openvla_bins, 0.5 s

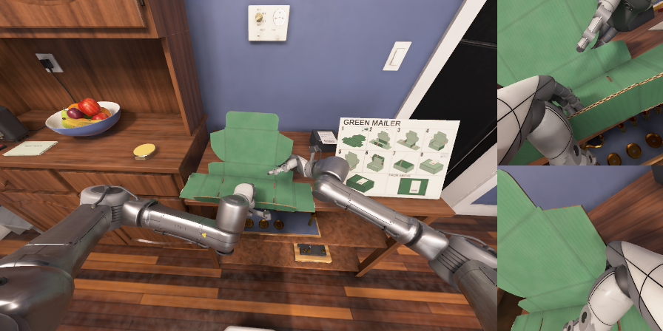R 92 3 701, -93 22 29, 19 -41 89, 76, tips 11 5 134, 26 97 135, 6 98 136, -11 99 131. L 11 146 671, 15 57 81, -4 82 -57, 64, tips 12 -12 134, 25 -90 136, 6 -93 136, -11 -90 131. Base. Camera 1365, 0 -75 -66

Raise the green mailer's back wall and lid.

125 146 115 169 130 123 152 128 128 128 127 128 129 128 126 127 128 126 129 128 128 128 128 128 128 120 128 128 128 128 128 128 128 130 127 128 128 128 128 128 128
